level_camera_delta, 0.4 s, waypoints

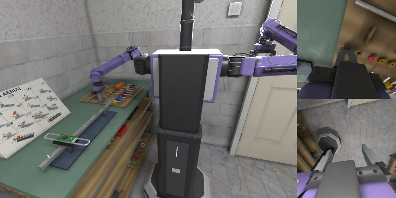R 685 249 896, 0 100 0, 96 0 -28, 94. L -412 504 1031, 0 100 0, 21 0 98, 16. Base. Camera 1315, -2 45 89, 100 5 0

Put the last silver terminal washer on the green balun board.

R500500500500500500500 L500483495501500501484 B501500500
